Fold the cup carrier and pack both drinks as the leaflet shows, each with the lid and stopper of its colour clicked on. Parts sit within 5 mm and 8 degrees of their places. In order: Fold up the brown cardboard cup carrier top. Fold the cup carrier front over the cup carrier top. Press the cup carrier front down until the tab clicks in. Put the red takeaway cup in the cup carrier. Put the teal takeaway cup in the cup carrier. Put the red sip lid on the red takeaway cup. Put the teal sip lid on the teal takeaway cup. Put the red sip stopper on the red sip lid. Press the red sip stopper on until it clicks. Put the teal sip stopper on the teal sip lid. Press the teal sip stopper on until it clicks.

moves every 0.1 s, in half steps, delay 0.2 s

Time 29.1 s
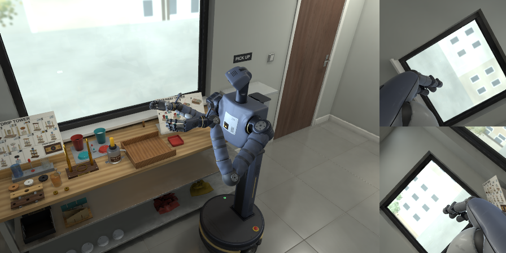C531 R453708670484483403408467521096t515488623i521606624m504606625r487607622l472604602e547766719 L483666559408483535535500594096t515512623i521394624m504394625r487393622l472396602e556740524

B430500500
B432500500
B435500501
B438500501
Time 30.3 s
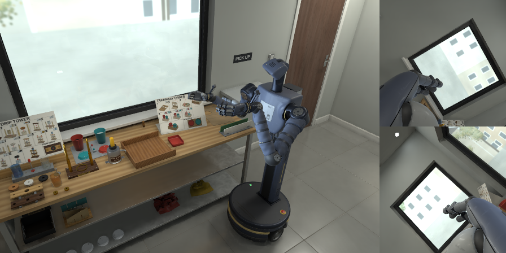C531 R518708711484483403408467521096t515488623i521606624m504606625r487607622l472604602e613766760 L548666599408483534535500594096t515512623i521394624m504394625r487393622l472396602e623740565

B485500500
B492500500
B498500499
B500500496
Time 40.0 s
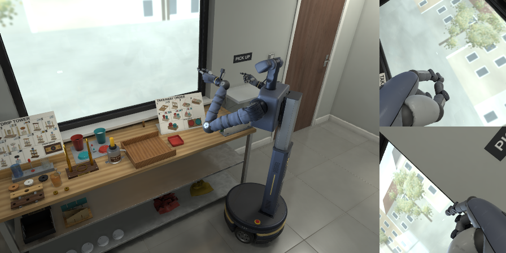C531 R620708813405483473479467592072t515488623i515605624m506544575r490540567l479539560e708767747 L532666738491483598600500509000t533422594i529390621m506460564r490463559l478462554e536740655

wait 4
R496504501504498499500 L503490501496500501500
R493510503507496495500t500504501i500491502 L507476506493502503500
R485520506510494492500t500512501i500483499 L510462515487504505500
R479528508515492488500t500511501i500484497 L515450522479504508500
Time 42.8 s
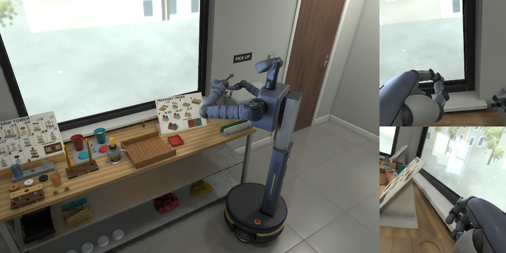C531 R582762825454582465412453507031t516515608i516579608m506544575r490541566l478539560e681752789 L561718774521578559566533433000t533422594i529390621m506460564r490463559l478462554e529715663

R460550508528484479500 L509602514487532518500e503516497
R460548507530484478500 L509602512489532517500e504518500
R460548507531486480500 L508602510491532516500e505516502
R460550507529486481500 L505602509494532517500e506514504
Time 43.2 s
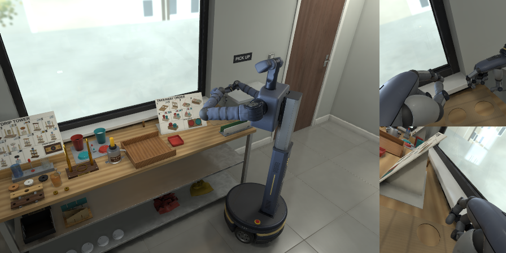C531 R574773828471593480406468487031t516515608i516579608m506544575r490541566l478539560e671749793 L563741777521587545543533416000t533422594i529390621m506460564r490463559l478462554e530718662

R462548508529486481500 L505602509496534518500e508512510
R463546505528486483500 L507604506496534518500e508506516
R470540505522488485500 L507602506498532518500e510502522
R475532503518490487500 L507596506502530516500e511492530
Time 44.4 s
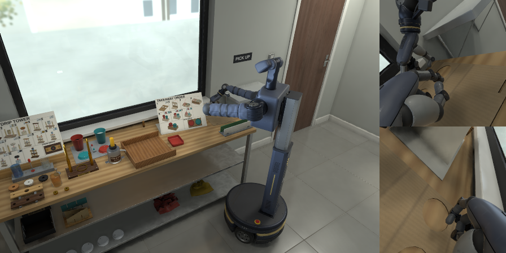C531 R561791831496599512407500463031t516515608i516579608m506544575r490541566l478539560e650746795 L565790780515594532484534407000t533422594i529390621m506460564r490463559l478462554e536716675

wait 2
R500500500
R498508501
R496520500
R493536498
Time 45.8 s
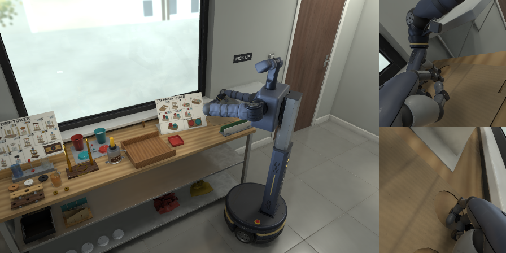C531 R559804831495599511407500463031t516515608i516578608m506544575r490541566l478539560e645748791 L565790780515594532484534407000t533422594i529390621m506460564r490463559l478462554e536717675

Ri499501501
hold
Rt501508499i501492500
Rt502512499i502489500
R503506501i501489500
Rt500499499i500500501
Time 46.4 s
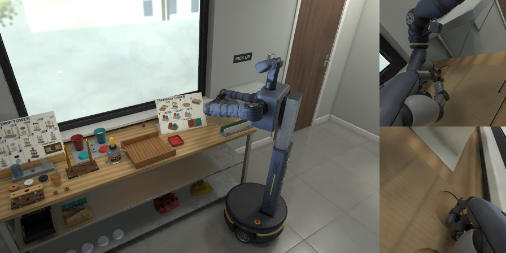C531 R558804831495599512407500463029t516516607i516577608m506544575r490541566l478539560e644748791 L566790780515594532484534407000t533422594i529390621m506460564r490463559l478462554e536717675

Rt500507497i501491496m500500498r500500498l501500499
Rt501518493i503482491m500500497r500500497l501500497
Rt502526490i505476487m500500497
R505504502m500500497r500500497l501500497
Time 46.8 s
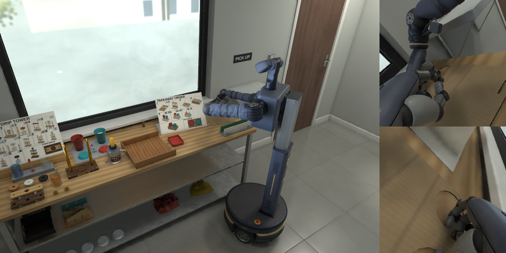C531 R558804831495599511407500463023t517520607i517572608m506544574r490541566l479539560e644748791 L565790780515594532484534407000t533422594i529390621m506460564r490463559l478462554e536717675

R506504500t502527489i505474487m500500497r500500497l501500497
R504504494m500500497
R506502487m500500497r500500497l500500498
R510502481t503518493i502483492m500500497l500500498
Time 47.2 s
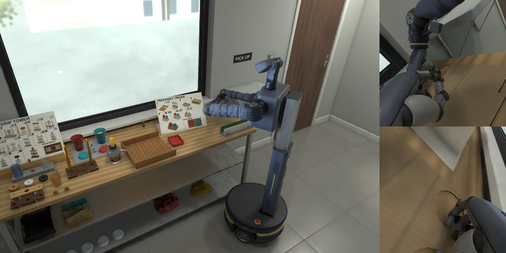C531 R559804831495599512407500463022t517521607i517572608m506544570r490541562l479539556e645748791 L565790780515594532484534407000t533422594i529390621m506460564r490463559l478462554e536717675

R509490479501498502500t500486506i497514509m500500506r500500505l500500504
R511486477503498501500m500500506
R507488485503500501500t499487504m500500506l500500504
R502494495t500495502l500500502
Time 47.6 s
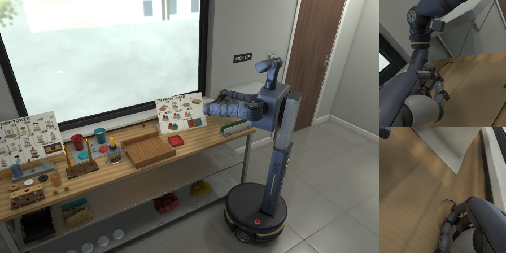C531 R560804828495599512407500463000t518540601i521553601m506543568r490540560l479539554e649750791 L565790780515594532484534407000t533422594i529390621m506460564r490463559l478462554e536717675

Rr500500501
R500500500t500500501l500500501
R500498500 L501510497
R502494499t499498500i499502500 L502526493500502500500
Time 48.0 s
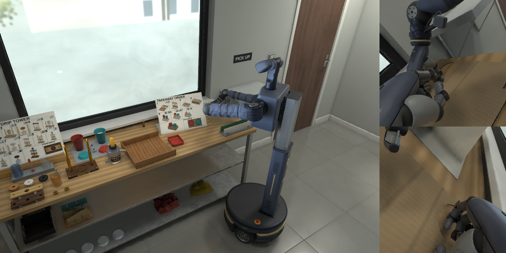C531 R561802826495599513407500463013t517527606i518567608m506543574r490540566l479539559e652751791 L565790780515594532484534407000t533422594i529390621m506460564r490463559l478462554e536717675

R502490499t499491501i498510500 L500544489500504500500
R504492500t498488502i498512501 L501560487500506500500
R507494502t499491501 L501562487500506500500
R509496501497502499500 L502552489500504500500
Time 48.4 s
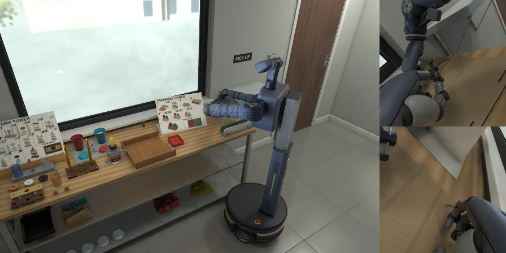C531 R561801826495599513407500463017t517524607i517570608m506543574r490540566l479539559e652751791 L566796779515594532483534408000t533422594i529390621m506460564r490463559l478462554e537718676

R509496501 L504536488500502500500
R507496502 L505518485
R507496502500502500500 L506508481
R507496502 L509504478i500503501
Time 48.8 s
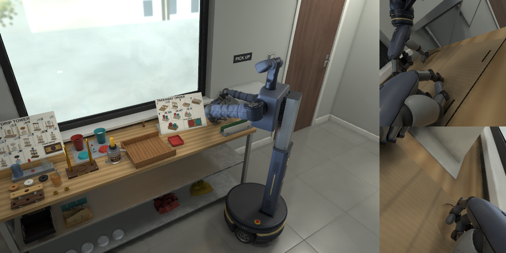C531 R563800826495599512407500463031t516515608i516579609m506543574r490540566l479539559e654751792 L566807777517594531480534408000t533422594i529389621m506460564r490463559l478462554e540722679

R507496502 L507502478
R506498500498500501500 L506502481i500505502
L506502487i500505502
L504502492
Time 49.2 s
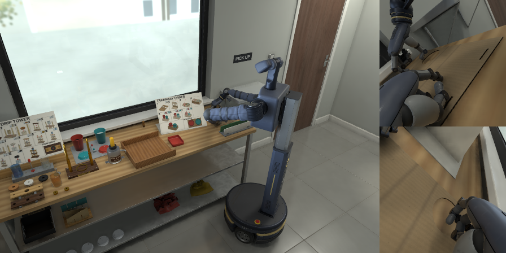C531 R565800827496599512407500464031t516515608i516579609m506543574r490540566l479539559e655750792 L568807772517593531480534408000t533422594i529387620m506460564r490463559l478462554e537727672

Li500506503
hold
Li500507503
hold
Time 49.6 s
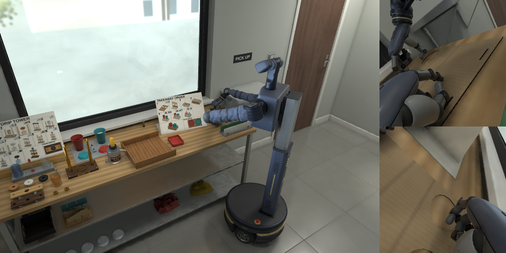C531 R565800826495599511407500464031t516515608i516579609m506543574r490540566l479539559e656751792 L568807771517593532480535408000t533422594i529388621m506460564r490463559l478462554e537729669

hold
R498506501 L501506497
R496514501 L501508497i499507502
R496522501499498498500 L499510498
R496526501 L499512498
R498522501500498500500 L499512498i500508502
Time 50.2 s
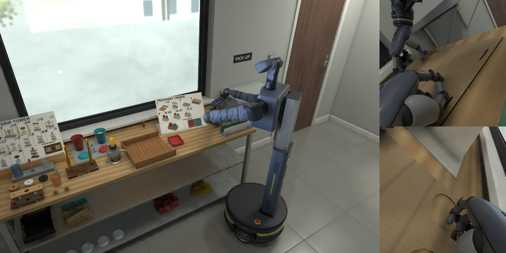C531 R565801827495599511407500464031t516515608i516579609m506543574r490540566l479539559e655751792 L568807771517593532480535408000t533422594i529388621m506460564r490463559l478462554e537729669

R499512503 Li500509503
L501512497
R501508502
Li499510503
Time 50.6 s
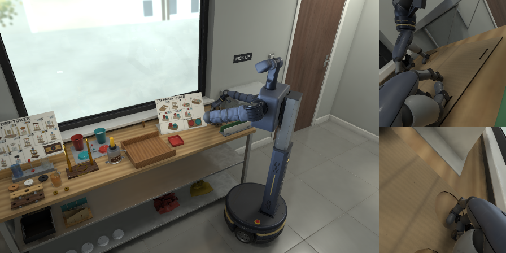C531 R564804827495599511407499463030t516515608i516578608m506543574r490540566l479539559e653751791 L568808771517593533480536409000t533422594i529388620m506460564r490463559l478462554e537729669

Li499511504
Rt500501499i500499500
Rt501509499i501490500 Lt500501500
Rt501511499i501488500 Li499512504
Rt501507500i501496500 Li499513504
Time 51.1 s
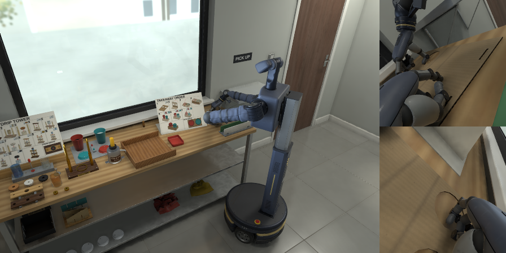C531 R564804827495599511407499463030t516516607i516578607m506543574r490540566l479539559e653751791 L568808771517593533480536409000t533422594i529388620m506460564r490463559l478462554e537730669

Rt501509497i501493497m500500498r500500498l500500499
R503508501t502519493i503484492m500500497r500500497l501500497 Li500513504
Rt502524490i504478488m500500497 Li500513504
R500504500502500499500i504478489m500500497r500500497l501501497 Li500514504
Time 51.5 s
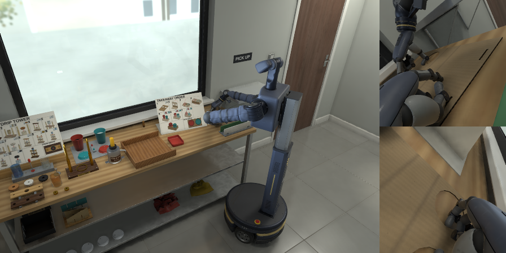C531 R564805827495599511407499463022t516521607i517573607m506544573r490540565l479539559e653751791 L569808771517593533480536409000t533422594i528389621m506460564r490463559l478462554e537730669

R500500500504500500500t503527489i505475488m500500497r500500497l501500497
R502492499507500502500t503527488m500500497l500500498
R502484499510500505500t502524490i504477489m500500497r500500497l500500498 Li499514505
R502470495518500508500t502520492i504481492m500500497l500500498 L500508496
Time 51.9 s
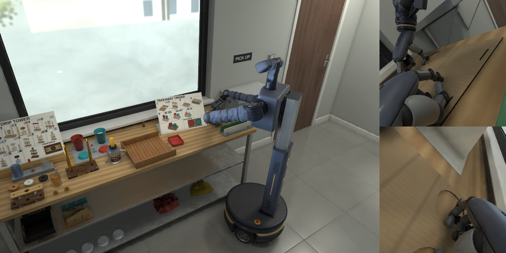C531 R564804827495599513407500463022t516521607i517573607m506544569r490540561l479539555e654752791 L568808771517593533481536409000t533422594i529389621m506460564r490463559l478462554e537730669

R504458492526500512500t501515494i503485494m500500497r500501497l500501498 L500506496
R504456492528500511500t501513495i502487495m500500497l500501498 L499506503
R500460496526500512500t500514494i501486494m500500497r499501498 L495506510494498502500
R495466504523498511500t500517493i502483493m500501498r499501498l500501499 L493508520494496502500
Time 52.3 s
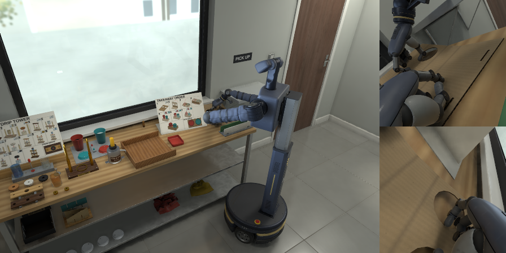C531 R565797826489595528407500463022t517521608i518573608m506544565r491541558l479540553e661752791 L568807771517593533480536409000t533422594i529391622m506460564r490463559l478462554e537730669

R490472512518496508500t501520491i503481491l500501499 L490510529495494504500i497511503
R487476516515496507500t502523490i504479489r500501499 L489512534495494504500
R489478515515496507500t503525489i505476488r500502499 L490512531494494502500i497510502
R490478514515496507500t503527487i505475486 L490512529i497509502
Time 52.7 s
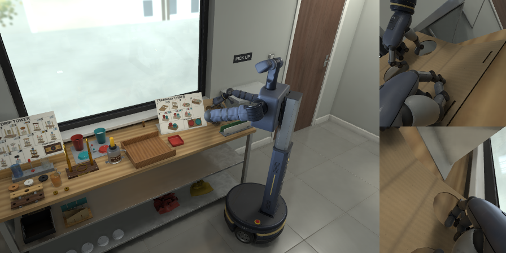C531 R563790828482588543408500461022t517521607i516573608m506544563r490542556l478541551e667752791 L567806776516593534483536408000t533422594i530395623m506460564r490463559l478462554e538728673

R492482512515496507500t501527487 L489512528494496502500i497505501
R495484510515496507500t500528486i500474485 L488514526494494502500i496505501
R496482508517496506500 L488514524494494502500i496505501
R502478493522498509500 L492516518i496504501e519504516
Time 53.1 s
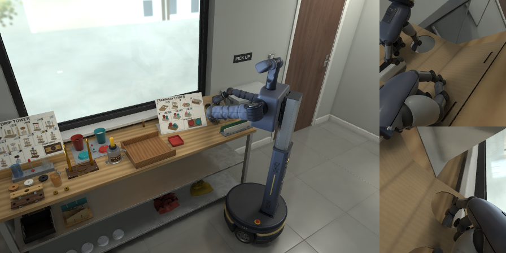C531 R561786831476581553409500459022t518522608i520572608m506545563r490543556l478541551e667752792 L565806782516593534485537408000t533422594i530397623m506460564r490463559l478462554e542725681

R510474475528498513500 L496518508493496505500i497504501e511512507
R517474459532498516500 Le507508502
R519478454532500518500 L499518498i497505502
R520486452535500519500 Li497505502
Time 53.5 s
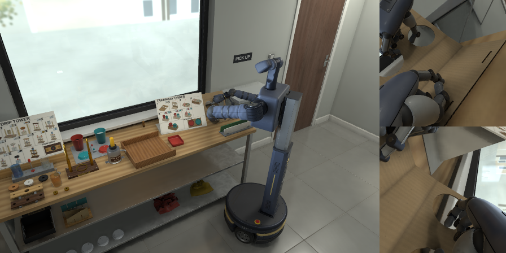C531 R562780829469568566410501457022t516522608i517573609m506545563r490543556l478541551e673753790 L564807785515593535487537408000t533422594i528393622m506460564r490463559l478462554e545726684

R522492449534500517500t504527487i505474485 Li497505502
R522498449534500517500 Li498505502
R522504449534500517500 Li498504502
R523512448533500515500
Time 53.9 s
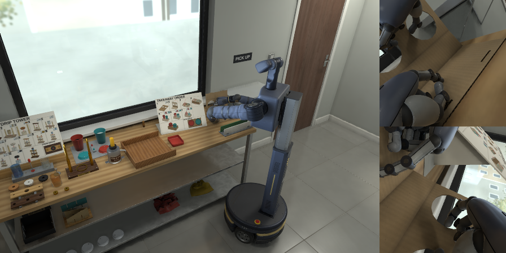C531 R567775819461544581410500457022t516522608i517573609m506545563r490543556l478541551e683760780 L564807785515593535487537408000t533422594i528391621m506460564r490463559l478462554e545727683

R522518451533500515500 Li498504502
R518518463526500512500
R512516476515500507500
R502510495505500502500
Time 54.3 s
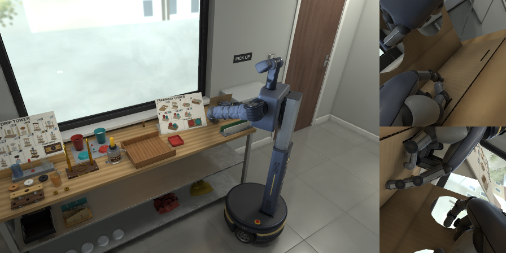C531 R572775808457517589410500457022t516522608i518572609m506545563r490543556l478541551e689771759 L564808785514593535487537408000t533422594i528390621m506460564r490463559l478462554e545727683

R493506511495500498500t503526488i504475486
R486502526484500491500
R482498537476500488500 Li498507503
R479498540474500488500 Li499507503
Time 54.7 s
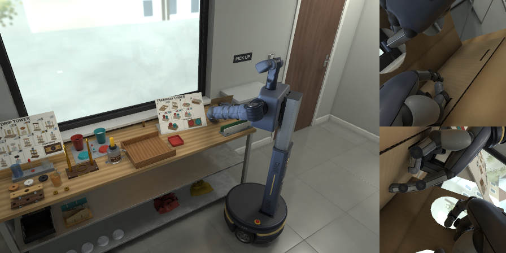C531 R572775808457515589410500457022t515522608i516572609m506545563r490543556l478541551e690773753 L564808785514593535487537408000t533422594i528389621m506460564r490463559l478462554e545727683

R481500539477500489500e482470571
R487500528482500492500e485478546
R493502515 Li499506502
hold
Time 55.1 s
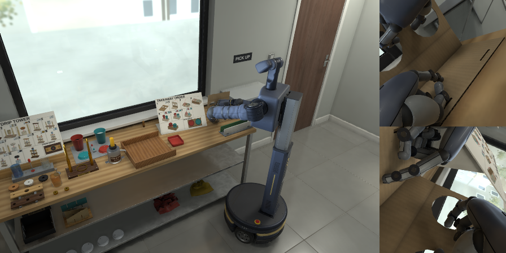C531 R568775816460533585410500457021t516522608i516572609m506545563r490543556l478541551e686767770 L564808785514593535487537408000t533422594i529388621m506460564r490463559l478462554e545727683

Rt503525488i505478487
R498500501498500501500 Lt500500501i498509503
R498502501
Rt499490504i496512508m500500502r500499502l500500502 Li499510503
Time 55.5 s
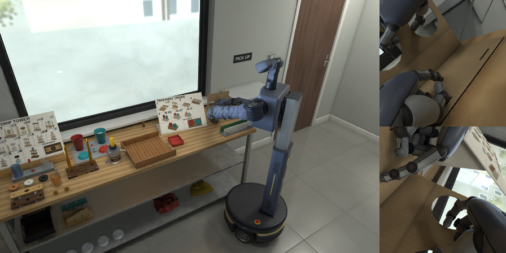C531 R568775817460536585410500457012t518527606i521564606m506545563r490543556l478541551e685765772 L564808785514593535488536408000t533422594i529387620m506460564r490463559l478462554e545727683

Rt498487506i495513509m500499508r500497507l501498506 Li499511504
Ri496512507r500498507
R499502503t499494503i497504502m500500506r500499505l500499504 Li499512504
Rm500500505l500500502
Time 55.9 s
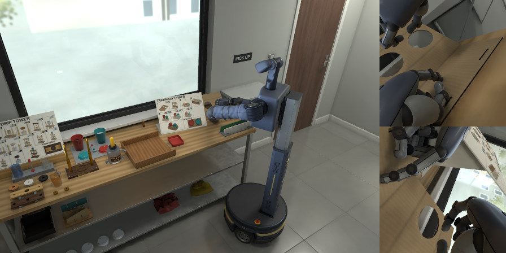C531 R568775816460536584410500457008t518531604i519565607m506544568r490541560l479540555e685765772 L564808786514593534488536408000t533422594i529388620m506460564r490463559l478462554e545727683

Rr500500502l500500502 L499502503500500500500i499513504
Rr500500502
Rr500500502l500500502
Rr500500502
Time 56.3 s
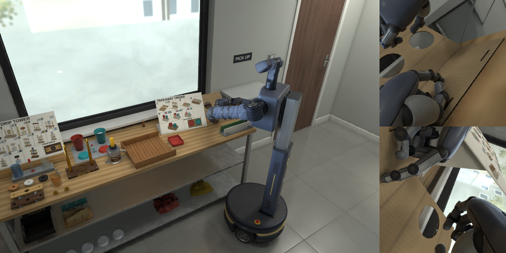C531 R568775817460536584410500457013t517527606i517567608m506543574r490541564l478539558e685765772 L564807786515592536488538408000t533422595i529392622m506460564r490463559l478462554e545727683

Li499508502
R500500500
Rt500498503i500503504m500500503r500499501 Li499507502
Rt501489513i499514514m499504520r500498511l501498503 L499506496
Rt500474518i501528517m498525543r498508537l501499524
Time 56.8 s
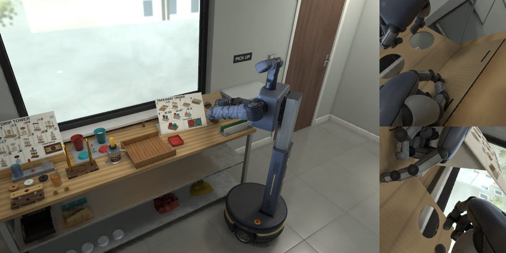C531 R568775817460536584410500457013t517527607i517567608m506543574r490541566l478540560e685765772 L564807786515592536488538408000t533422595i529392622m506460564r490463559l478462554e545727683

Rt498466513i503532511m498549546r496541553l497521545 Li499506502
Rt498473504i505520503m499557529r496559543l492557541
Rt498486499i503509499m500536508r499550519l492563518 Li499506502
Rt499494499i502504499m500519500r501531501l495540499
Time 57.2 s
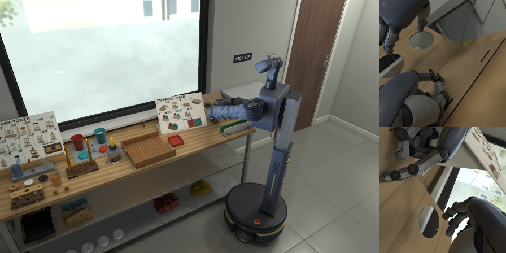C531 R568775817460536584410500457075t516497625i518599626m504577623r487560615l478547597e685765772 L564807786515592536488537408000t533422595i529391622m506460564r490463559l478462554e545727683

Rr501515498l500518493 Li499506502
hold
Li499506502
Li499505502
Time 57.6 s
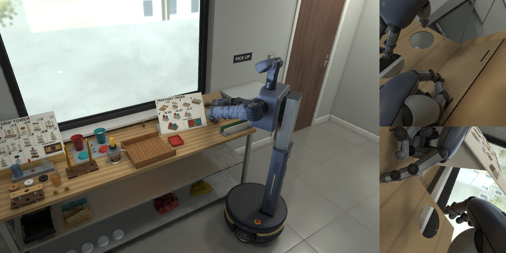C531 R568775817460536584410500457096t515488623i521605624m504605626r487605622l472602603e685765772 L564807786515592536488537408000t533422595i529391622m506460564r490463559l478462554e545727683

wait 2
Re502492512
Re508474531
Re511460547
Re509454552 Li500506501
